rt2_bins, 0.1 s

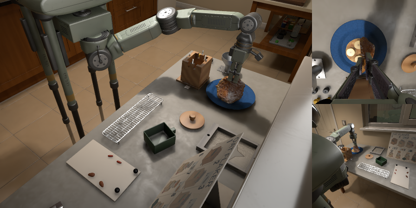R 728 376 109, 2 -8 -100, 21 -97 9, 6. Base. Camera 1089 -464 711, -53 52 -67, 69 72 1

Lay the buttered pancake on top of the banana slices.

0 126 136 119 131 128 128 238 128 128 128
